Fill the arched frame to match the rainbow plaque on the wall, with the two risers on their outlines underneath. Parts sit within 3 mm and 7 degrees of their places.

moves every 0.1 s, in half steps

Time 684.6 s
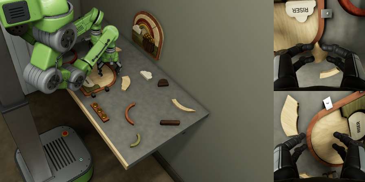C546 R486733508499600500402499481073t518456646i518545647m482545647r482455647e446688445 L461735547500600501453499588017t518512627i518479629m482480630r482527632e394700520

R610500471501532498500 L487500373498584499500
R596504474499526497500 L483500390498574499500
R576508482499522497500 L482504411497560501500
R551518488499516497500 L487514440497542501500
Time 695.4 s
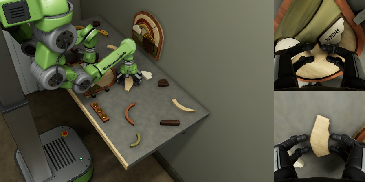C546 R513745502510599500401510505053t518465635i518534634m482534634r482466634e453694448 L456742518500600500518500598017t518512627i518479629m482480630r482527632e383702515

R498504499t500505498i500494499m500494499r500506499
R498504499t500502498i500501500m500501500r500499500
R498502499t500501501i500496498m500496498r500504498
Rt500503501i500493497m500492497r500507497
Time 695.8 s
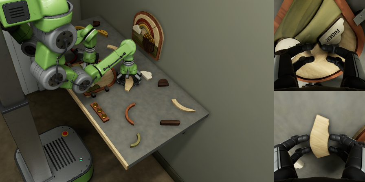C546 R513746502510599500401510505047t518469632i518531633m482532633r482468633e453694448 L456742518500600500518500598017t518512627i518479629m482480630r482527632e383702515

R498500499t500506499i500489495m500488495r500511495
Rm500490496
Ri500492497r500509497
Rm500492497
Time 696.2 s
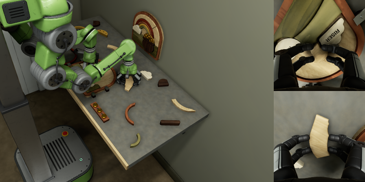C546 R513746502510599500401510505042t518470632i518528631m482529631r482470631e452694448 L456742518500600500518500598017t518512627i518479629m482480630r482527632e383702515

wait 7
Lt500503501i500505498m500504498r500488495
Lt500510503i500499500m500498500r500495498
Lt500515504i500494501m500493501r500500499
Lt500513503i500493501m500492501r500502499
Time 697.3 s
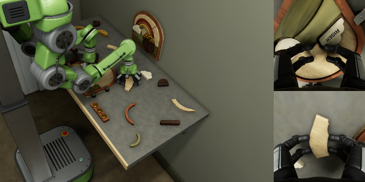C546 R513746502510599500401510505042t518470632i518528631m482529631r482470631e452694448 L456742518500600500518500598024t518518629i518478630m482479630r482526631e383702515

Lt500508501i500493501m500493501
Li500497501
Li500498501m500499500
hold
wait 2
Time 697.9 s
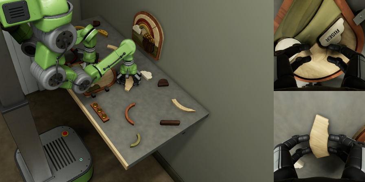C546 R513746502510599500401510505042t518470632i518528631m482529631r482470631e452694448 L456742518500600500518500598040t518529631i518472630m482472631r482528631e383702515

R499494497 Li500498500
R499484497
R500476500499500497500 L499498497
R496476499499500496500 L498496499
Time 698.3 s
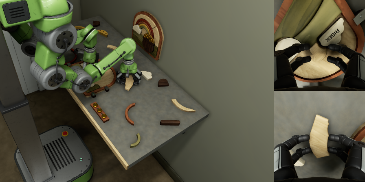C546 R513743502511599499401511505042t518470632i518528631m482529631r482470631e452693448 L456742518500600500518500598041t518529631i518471630m482472631r482528631e383702515

R485476499499506496500 L503488510500502500500i500500501
R468478499499512497500 L508480520500504500500
R441474500500524500500 L519478543500508500500i500501500
R409472500500536500500 L532480566501512498500
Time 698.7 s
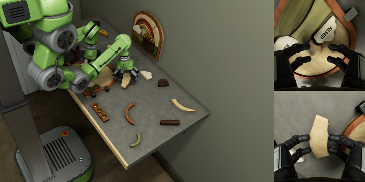C546 R506738502513599498402513515042t518470632i518528631m482529631r482470631e449693446 L459739523500600500521500598042t518529631i518471631m482472631r482528631e386700515

R392480500500544500500 L543488594501516498500
R390494500499544502500e481502483 L552496612502520501500e568476530
R413510499499534502500e479508476 L559498622502522501500
R444520502500522500500e487508483 L560498625501522498500
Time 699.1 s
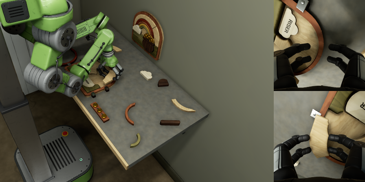C546 R485736502513599494411514543042t518470632i518528631m482529631r482470631e442693440 L470737545499600499535501594041t518529631i518471631m482472631r482528631e400695521

R470518500499512502500e494506492 L560498625501522498500
R490506499e499498497 L558498620503520499500
Re499500497 L551500607503518497500
L543504589503516497500
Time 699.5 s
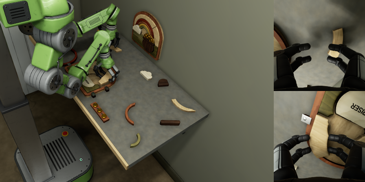C546 R481739502512599493413513547042t518470632i518528631m482529631r482470631e441694438 L481738569499600499547502588041t518529631i518471631m482472631r482528631e417690535

L529514563503512497500
L518520540503508499500
L509516518
hold
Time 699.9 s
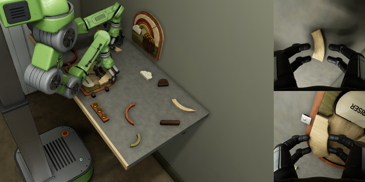C546 R481739502511599493413513547042t518470632i518528631m482529631r482470631e441694438 L487741581499600499554501584041t518529631i518471631m482472631r482528631e423687541

hold
hold
L499498497501500498500
hold
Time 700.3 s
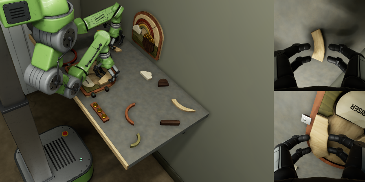C546 R481739502511599493413513547042t518470632i518528631m482529631r482470631e441694438 L487741581500600500554500584041t518529631i518471631m482472631r482528631e422687540

R498502499 L496502499
R498504499 L496508499
R498504499 L496512499
R498506499i500493499 L497510497
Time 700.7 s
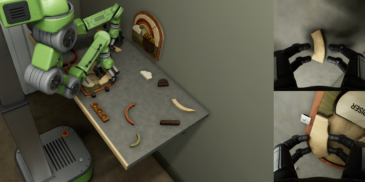C546 R481740502511599493413513547042t518470632i518528631m482529631r482470631e441694438 L487743581500600500554500584041t518529631i518471631m482472631r482528631e422688540

R498506499 L497510497
R499504497 L496510499
R499504497 L496510499
R498504499 L498510499
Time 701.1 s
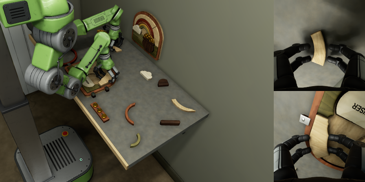C546 R481741502511599493413513547042t518470633i518528631m482529631r482470631e441695438 L486745581500600500554500584041t518529631i518471631m482472631r482528631e421689540

R500504500 L499508497t500498500i500502500m500502500r500498500
R498506499 L499504497t500495500i500505500m500505500r500495500
R499508497500502500500 Lr500495500
R499506496502504501500 Lt500496500i500505500m500505500r500495500
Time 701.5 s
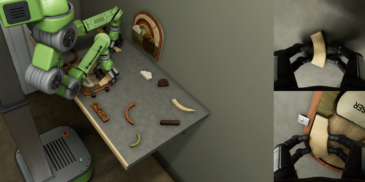C546 R481743502511599493413513548042t518470633i518528631m482529631r482470631e441695438 L486747581500600500554500584034t518525631i518475631m482475631r482525631e421689540

R503502492502506501500 Li500505500m500501500r500499500
Lt500498500i500505500m500500499
R499500496 Lt500498500i500505500
Rt500505498i500493497m500492498 Lt500497500i500500499
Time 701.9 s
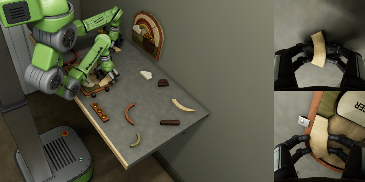C546 R481743501511599494414512550042t518470633i518528631m482529631r482471631e441696437 L486747581500600500554500584027t518522631i518479631m482475630r482525631e421689540

Lt500500499i500502499m500502500r500497499
Lt500498498i500506497m500507498r500493497
Lt500496497i500511495m500511496r500489495
Lt500495497i500511495m500511496r500488495
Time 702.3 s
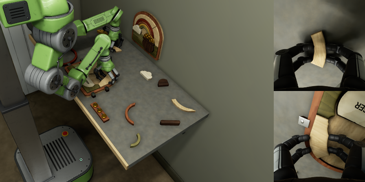C546 R481743501511599494414512550042t518470633i518528631m482529631r482471631e441696437 L486747581500600500554500584025t518522630i518481630m482477630r482524630e421689540

hold
Li500509496
R499500497
hold
R501500498500502500500
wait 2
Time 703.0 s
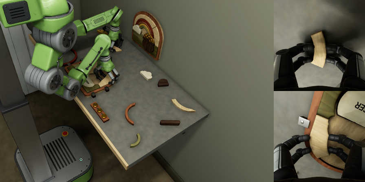C546 R481743501511599494415512550042t518470632i518528631m482529631r482471631e441696437 L486747581500600500554500584025t518522630i518481630m482477630r482524630e421689540

Rt500503499i500496499m500495499r500505498 L500490500
Rt500501500i500499500m500499500r500501500 L500482500
R501498498t500499500i500501500m500501500r500499500 L498476499
R499496497t500498500i500502500m500502500r500498500 L499476497
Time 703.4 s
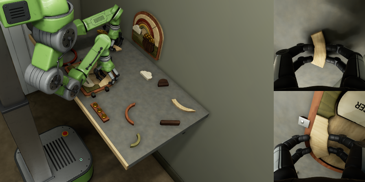C546 R482743501511599494415512550043t518470633i518529632m482530631r482471631e441696437 L486744581501600500554500584025t518522630i518481630m482477630r482524630e421689540

R499494497t500497500i500502500m500502500r500497500 L498478489500502500500
R498492499t500496501i500503500m500503501r500496501 L498478476500506500500
R501486498504500508500t500497502i500503501m500503502r500496502 L494474456500512500500
R503478499510498514500t500498501m500502501 L493472434500518500500
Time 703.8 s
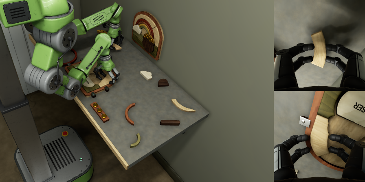C546 R482742501509599494414510551050t518466633i518532632m482533632r482467632e441695437 L486739576501600500558500582025t518522630i518481630m482477630r482524630e420689537

R510472497510496514500r500499501 L491482412499524502500
R523474495507492511500t500504497i500497499m500497498r500503498 L490494395499528502500
R549484494502482505500t500506497i500495498m500492498r500509498 L488500388500530500500
R575494492499472502500m500495498r500510498 L488500388500532500500
